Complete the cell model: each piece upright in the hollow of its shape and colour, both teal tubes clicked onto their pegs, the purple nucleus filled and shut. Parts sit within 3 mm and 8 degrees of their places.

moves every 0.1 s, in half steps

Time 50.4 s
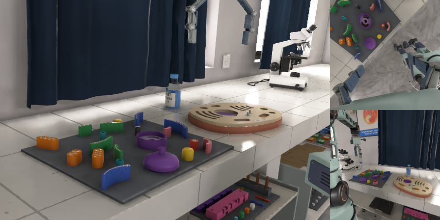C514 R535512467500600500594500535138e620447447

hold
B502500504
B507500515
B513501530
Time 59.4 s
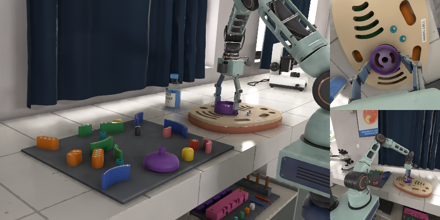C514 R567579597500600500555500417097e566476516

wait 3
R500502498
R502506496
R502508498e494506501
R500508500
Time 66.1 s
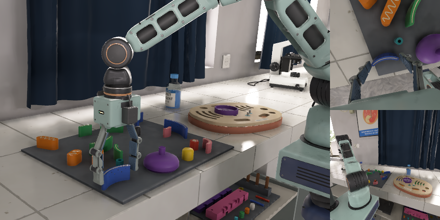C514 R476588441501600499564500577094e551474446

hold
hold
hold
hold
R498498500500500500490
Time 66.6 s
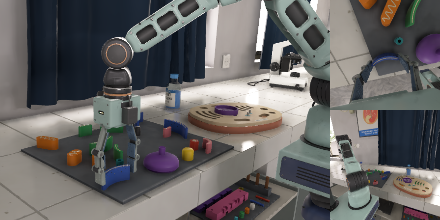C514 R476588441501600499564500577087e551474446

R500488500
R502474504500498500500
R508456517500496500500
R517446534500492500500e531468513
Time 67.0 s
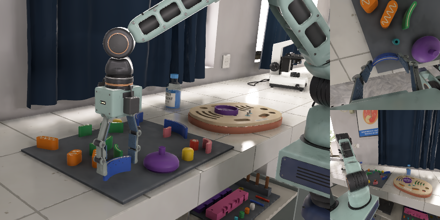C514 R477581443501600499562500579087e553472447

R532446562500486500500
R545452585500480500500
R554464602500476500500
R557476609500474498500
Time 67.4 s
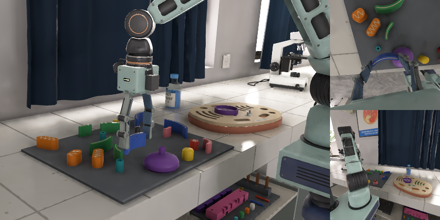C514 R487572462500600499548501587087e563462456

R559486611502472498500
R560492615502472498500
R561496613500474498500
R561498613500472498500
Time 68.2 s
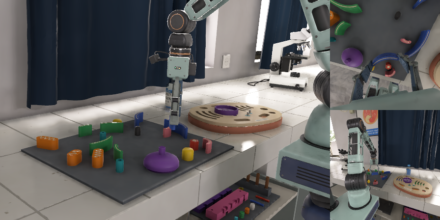C514 R514571511500600499508501600087e578453475

R561500613502472498500e507500531
R559500613500472500500e506502535
R561500613500472500500
R563500613502472500500
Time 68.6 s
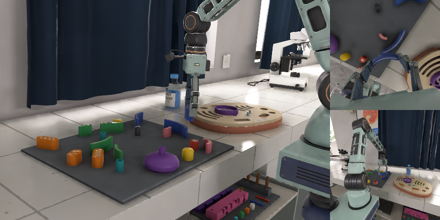C514 R527571536500600498487501599087e579454483

R561500611502474500500
R559500613502472498500
R560502615502472498500
R559504611502472500500
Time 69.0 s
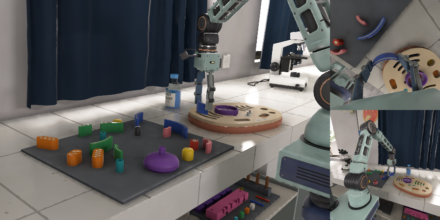C514 R540571561500600499467501594087e579457495

R561506611502472500500
R557510605502474500500
R549514592502478500500
R540518575502482500500
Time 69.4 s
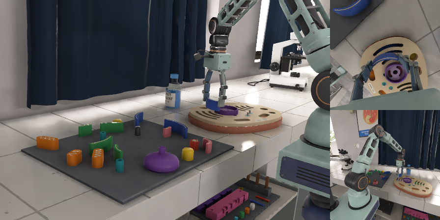C514 R552573582500600499450501587087e580463509

R529522553502486500500e494524536
R517522532502492500500
R506518515502496500500
R504514504
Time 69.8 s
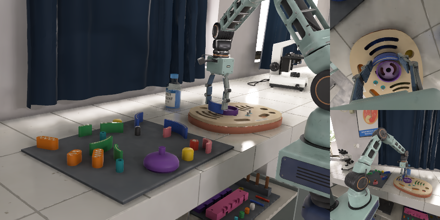C514 R555578589499600500445500583087e579467515

hold
hold
R498500500
hold
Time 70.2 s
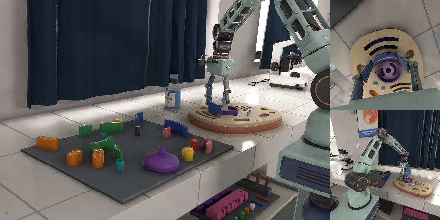C514 R555578589499600500445500584087e579467515

hold
hold
R500502500
R500506500
R502508500
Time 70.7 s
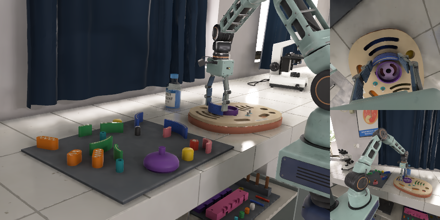C514 R555579589499600500445500584087e579467516

R500508500
R500508500
R500510500
R500510500
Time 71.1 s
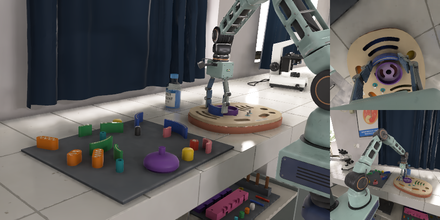C514 R555581589499600500445500584087e578468516

R500508500
R500508500
R500508500
R500506500
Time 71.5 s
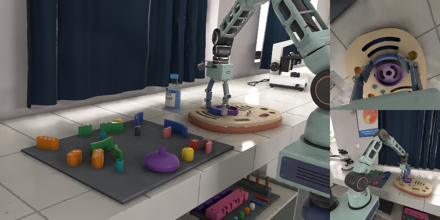C514 R555583589499600500445500584087e578469517

hold
hold
R500502500500500500510
R500502500500500500509
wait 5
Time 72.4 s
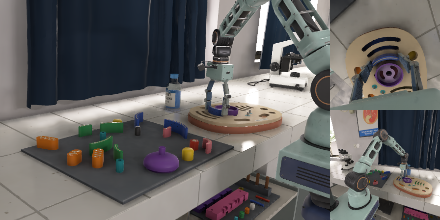C514 R555583589500600500445500584094e578469517

hold
R500492500
R498480500
R492466497500502500500
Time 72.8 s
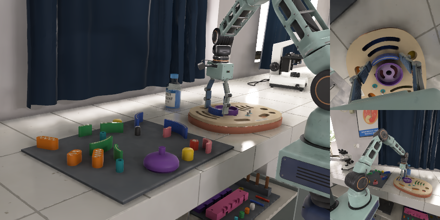C514 R555582589499600500445500584096e578468517

R481454494500506500500
R454456483500512500500
R423468472500520500500
R395480465500526498524
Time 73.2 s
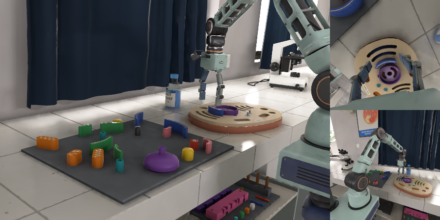C514 R545573585499600500453500588096e576466512

R385490462500528498500
R384496460500528500500
R382498459500530502500
R380502457500530502500e439536484
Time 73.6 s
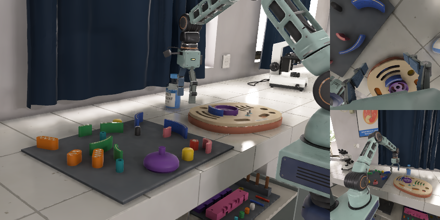C514 R520571577500600500473500596120e565471508

R380506457500530502500e437542483
R382510459500530500500e439548488
R387516462500528500500e442554494
R397526465500526502500e446558494
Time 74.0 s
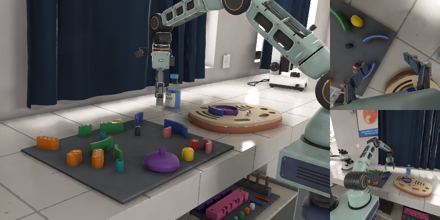C514 R494573568501600500496500600120e551482505

R417534471500520502500
R444536480500514502500
R467536488500508502500
R486530497500504502500
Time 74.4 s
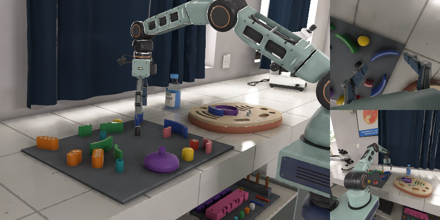C514 R481581563501600499508500600120e543493505

R496520500
R500512500
R500506500
hold
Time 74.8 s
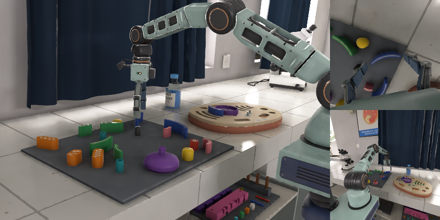C514 R480584563500600499508501600120e542494505

hold
hold
R502508502
R502518502
R500524502
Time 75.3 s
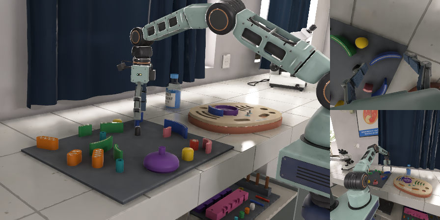C514 R480586563500600499508501600120e542494506

R500522500
R500514500
R500508500500500500481
hold
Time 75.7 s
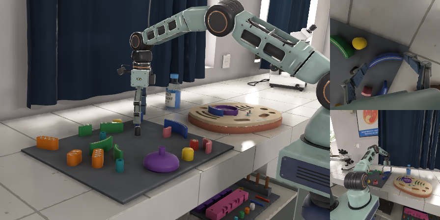C514 R480589563500600499508501600118e542496506

hold
hold
hold
hold
R500498500
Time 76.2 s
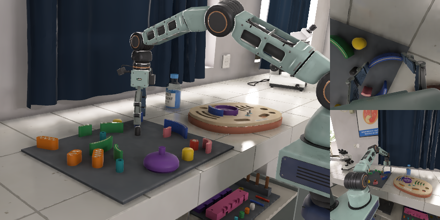C514 R480589563500600499508501600107e542496506

R500490500500500500490
R502476500
R512458503500496500500
R525446509500492500500
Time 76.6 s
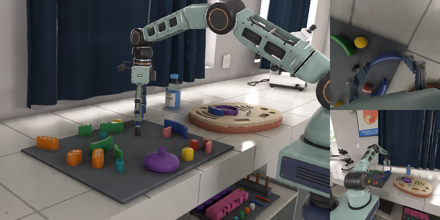C514 R481584564500600500507500600107e543493506

R550444517500486500500
R576450524500480500500
R595460530500476500500
R603474533500474500500
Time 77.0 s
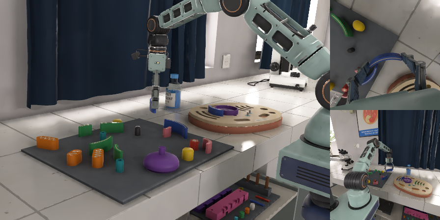C514 R499573569499600500490500599107e556477506

R605486535500472498500
R607494535500470498500e548462507
R609498534498470498500e547468509
R609502534498470500500e551472513
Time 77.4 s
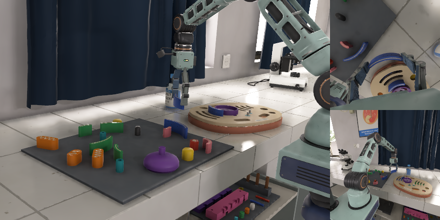C514 R520572576499600500470500596107e565471507

R607504535500472500500
R603508533500472498500
R588512527500476498500
R572518524500480498500
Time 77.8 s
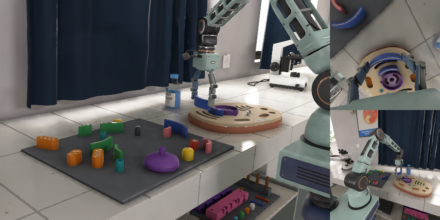C514 R542574583499600499451500587107e575466511

R550522517500486500500
R531524509500492500500
R514518503
R504514500
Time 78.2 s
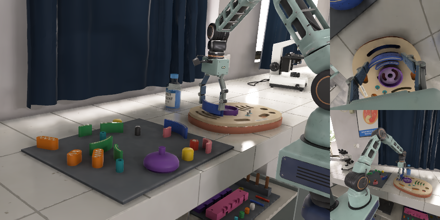C514 R550578585499600499445500584107e578467514

R500508502
hold
hold
hold
R500502500
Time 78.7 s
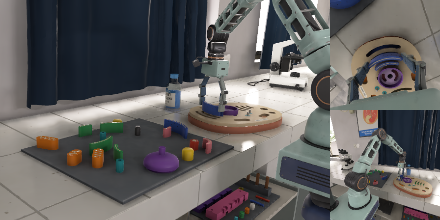C514 R550579585499600499445500584107e577467514

R500506500
R500510500500498500500
R500510500
R500508500
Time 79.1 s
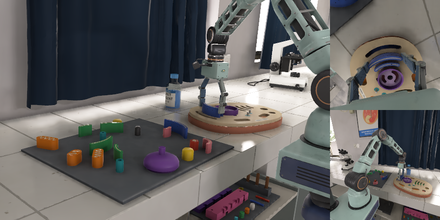C514 R550582585499600499445500583107e577468515

R500508500
R500508500
R500508500
R500508500
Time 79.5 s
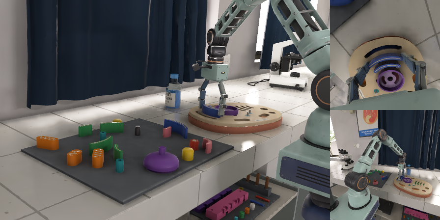C514 R550583585499600500445500583107e577468515

R500510500
hold
hold
R500502500
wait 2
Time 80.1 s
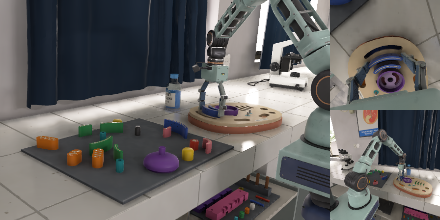C514 R550584585499600499445500583107e576469516

R500502500500500500510
R500502500500500500509
hold
hold
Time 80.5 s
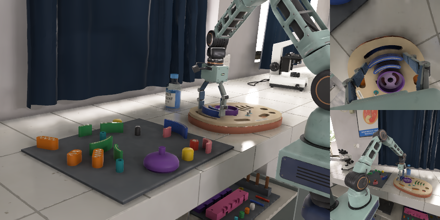C514 R550585585500600499445500583117e576469516

R498494500
R498484500
R496470496
R491456489
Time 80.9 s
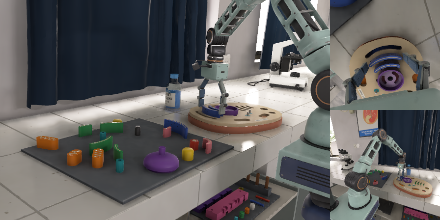C514 R549581585499600499445500583116e577468515

R475456471
R455468447500498500500
R439482427500496500522
R430490418e481484450
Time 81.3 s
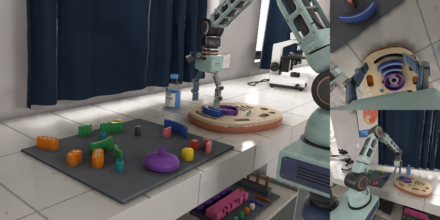C514 R541574574499600500443500583118e577463507

R428496416500498500500
R428502416500498500500
R430508418500496500500
R432516420
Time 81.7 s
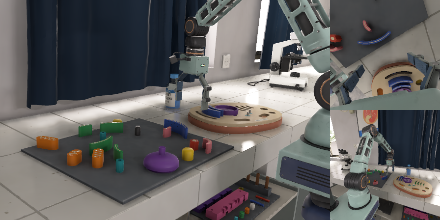C514 R525574556499600500442499581138e573461497

R439526429498498500500
R452536443498498500500
R468538462500498500500
R482536480
